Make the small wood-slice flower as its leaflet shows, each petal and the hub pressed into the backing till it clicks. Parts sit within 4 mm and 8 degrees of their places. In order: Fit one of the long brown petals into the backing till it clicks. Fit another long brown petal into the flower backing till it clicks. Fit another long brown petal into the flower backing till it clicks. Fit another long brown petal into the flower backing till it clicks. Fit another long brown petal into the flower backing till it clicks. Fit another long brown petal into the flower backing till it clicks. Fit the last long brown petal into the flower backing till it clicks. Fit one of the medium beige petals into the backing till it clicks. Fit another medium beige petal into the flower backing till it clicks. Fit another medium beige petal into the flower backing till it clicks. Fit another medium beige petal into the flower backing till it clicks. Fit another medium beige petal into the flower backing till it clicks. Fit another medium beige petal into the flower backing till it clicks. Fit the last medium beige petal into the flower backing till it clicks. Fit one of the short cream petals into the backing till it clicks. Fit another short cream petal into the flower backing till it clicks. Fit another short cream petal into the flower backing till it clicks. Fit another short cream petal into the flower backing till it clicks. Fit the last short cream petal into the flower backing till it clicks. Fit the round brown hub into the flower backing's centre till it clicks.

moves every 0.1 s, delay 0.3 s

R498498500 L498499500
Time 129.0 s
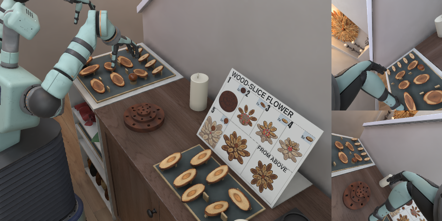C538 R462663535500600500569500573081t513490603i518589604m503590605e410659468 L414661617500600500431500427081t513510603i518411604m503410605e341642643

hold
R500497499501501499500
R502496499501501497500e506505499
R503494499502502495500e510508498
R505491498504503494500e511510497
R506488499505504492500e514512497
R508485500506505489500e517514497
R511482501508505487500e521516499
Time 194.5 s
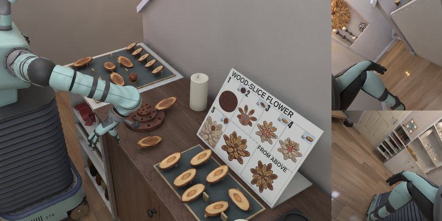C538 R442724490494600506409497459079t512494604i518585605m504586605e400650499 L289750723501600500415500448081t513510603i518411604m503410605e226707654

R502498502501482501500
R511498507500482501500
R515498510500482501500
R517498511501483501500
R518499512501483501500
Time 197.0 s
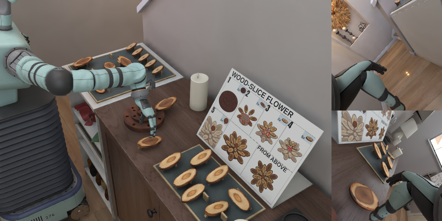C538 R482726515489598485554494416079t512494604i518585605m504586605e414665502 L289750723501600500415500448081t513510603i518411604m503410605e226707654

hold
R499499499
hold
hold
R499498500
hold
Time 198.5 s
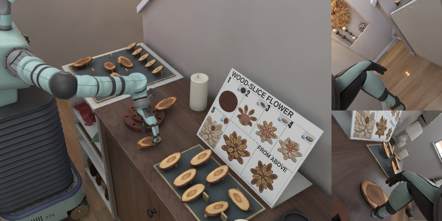C538 R482738515489598486555494417067t513500604i518579605m504580605e415669502 L289750723501600500415500448081t513510603i518411604m503410605e226707654

Rt500506500i500495500m500495500
Rt500505500i500495500m500495500
Rt500501500i500495500m500495500
Ri500501500m500495500
Rt500506500i500497500m500499500
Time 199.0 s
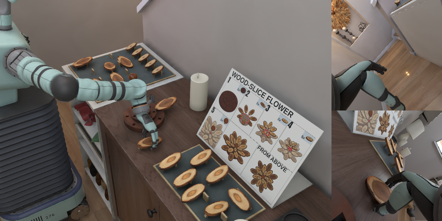C538 R482742514490599486555494417052t513508604i518572605m504573605e416670502 L289750723501600500415500448081t513510603i518411604m503410605e226707654

Rt501518498i500491499m500497499
Rt502528495i500483498m500494499
Rt502529494i499482497m500491498
Rt502529494i499480497m500489498
hold
hold
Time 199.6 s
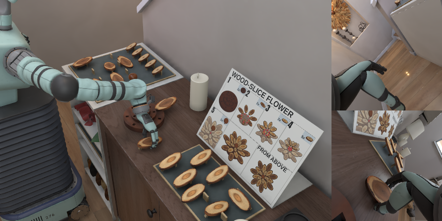C538 R482742514490599486555494417048t513510604i518571605m504570605e416670502 L289749723501600500415500448081t513510603i518411604m503410605e226707654

hold
R499489500
R499478500
R499468500
R499461502500499500500
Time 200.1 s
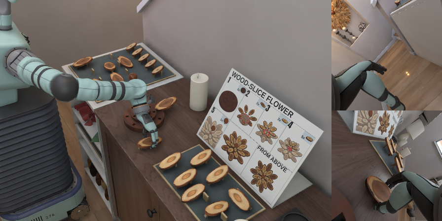C538 R482740514490599486555494417048t512510605i518570605m503569605e415669502 L289749723501600500415500448081t513510603i518411604m503410605e226707654

R498460512502495499500
R498463522505491498500
R497477530507488497500
R496491536509486496500
R496498538509486496500
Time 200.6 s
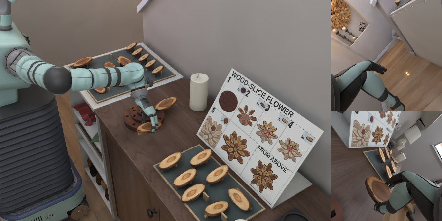C538 R482721520493599489561496421048t512510605i518570605m503569605e411660501 L289749723501600500415500448081t513510603i518411604m503410605e226707654

R496499538510486497500
R497499538510485497500
R497498538510485497500
R497499538511485499500
R497499538511485499500
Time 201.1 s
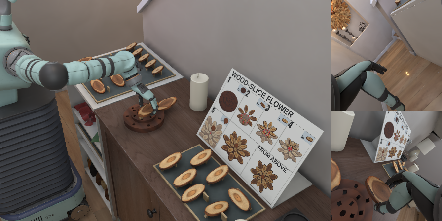C538 R480720541500600505581502441048t512510605i518570605m503569605e409658501 L289750723501600500415500448081t513510603i518411604m503410605e226707654

R498499538511485499500
R498500538511485500500
R498500538511485501500
R498501538510485501500
R498507533509487501500
